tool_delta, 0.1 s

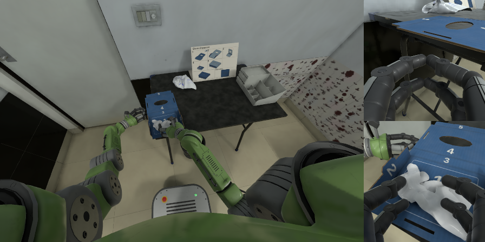R -94 613 384, -54 52 66, 77 1 63, 46, tips 18 -31 146, 18 31 146, -18 31 146, -18 -31 146. L -281 711 561, 59 15 80, 80 0 -59, 0, tips 18 8 146, 18 -5 146, -18 -7 146, -18 6 146. Base. Head -7 56. Camera 1421, 0 83 56, 100 0 0

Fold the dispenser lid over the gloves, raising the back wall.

R484502512502503498499t500500500i500500500m500500500r500500500 L500500500500500500501t500497499i500504498m500503498r500497499 B500500500 E501500
